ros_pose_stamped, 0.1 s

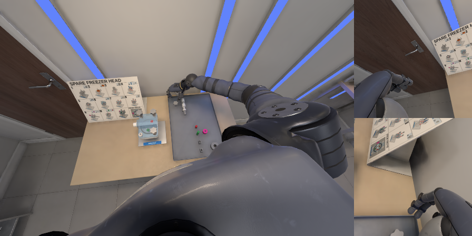R 563 -260 120, 0 0 -100, 81 58 0, 46, tips 15 16 125, 24 77 126, 6 77 125, -10 40 66, -21 39 60. L 414 448 536, 0 0 -100, -100 0 0, 96, tips 15 12 123, 21 -106 124, 4 -106 125, -13 -107 122, -28 -104 102. Base. Head -29 62. Camera 106 -32 791, 41 -22 -89, -48 -88 0
right_pose: {position: {x: 0.5627, y: -0.2603, z: 0.1204}, orientation: {x: -0.458, y: -0.889, z: -0.001, w: 0.002}}
right_gripper: {position: 0.0456}
right_thumb: {thumb_x: 0.0148, thumb_y: 0.0164, thumb_z: 0.1245}
right_index: {index_x: 0.0237, index_y: 0.0770, index_z: 0.1256}
right_middle: {middle_x: 0.0062, middle_y: 0.0770, middle_z: 0.1255}
right_ring: {ring_x: -0.0100, ring_y: 0.0403, ring_z: 0.0662}
right_little: {little_x: -0.0211, little_y: 0.0393, little_z: 0.0596}
left_pose: {position: {x: 0.4144, y: 0.4477, z: 0.5363}, orientation: {x: -0.707, y: 0.707, z: 0.000, w: 0.000}}
left_gripper: {position: 0.0960}
left_thumb: {thumb_x: 0.0150, thumb_y: 0.0120, thumb_z: 0.1231}
left_index: {index_x: 0.0211, index_y: -0.1056, index_z: 0.1242}
left_middle: {middle_x: 0.0040, middle_y: -0.1062, middle_z: 0.1253}
left_ring: {ring_x: -0.0126, ring_y: -0.1069, ring_z: 0.1215}
left_little: {little_x: -0.0282, little_y: -0.1044, little_z: 0.1022}
base: {forward: 0.0000, left: 0.0000, turn_left: 0.000}
head: {pan: -0.503, tilt: 1.089}

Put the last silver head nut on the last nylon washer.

right_pose: {position: {x: 0.5682, y: -0.2726, z: 0.0844}, orientation: {x: -0.423, y: -0.906, z: -0.001, w: 0.000}}
right_gripper: {position: 0.0457}
right_thumb: {thumb_x: 0.0149, thumb_y: 0.0162, thumb_z: 0.1245}
right_index: {index_x: 0.0237, index_y: 0.0768, index_z: 0.1256}
right_middle: {middle_x: 0.0062, middle_y: 0.0771, middle_z: 0.1254}
right_ring: {ring_x: -0.0100, ring_y: 0.0397, ring_z: 0.0659}
right_little: {little_x: -0.0216, little_y: 0.0392, little_z: 0.0592}
left_pose: {position: {x: 0.4145, y: 0.4484, z: 0.5359}, orientation: {x: -0.707, y: 0.707, z: 0.000, w: 0.000}}
base: {forward: 0.0000, left: -0.0002, turn_left: 0.000}
head: {pan: -0.502, tilt: 1.088}
